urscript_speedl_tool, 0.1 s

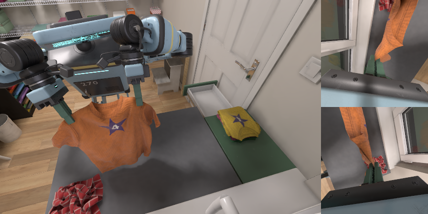R -286 371 297, 33 90 -29, 21 -37 -91, 3. L -69 341 347, 11 91 -40, -20 42 89, 3. Base. Camera 1553, 0 73 69, 100 0 0

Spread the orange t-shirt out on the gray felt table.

speedl(in_tool([0.014, 0.049, -0.072, -0.18, -0.56, -0.08]), a=5) # right
rq_move(242) # right
speedl(in_tool([-0.012, -0.013, 0.026, -0.02, 0.01, 0.00]), a=5) # left
rq_move(245) # left
set_base([0.000, 0.000, 0.00])
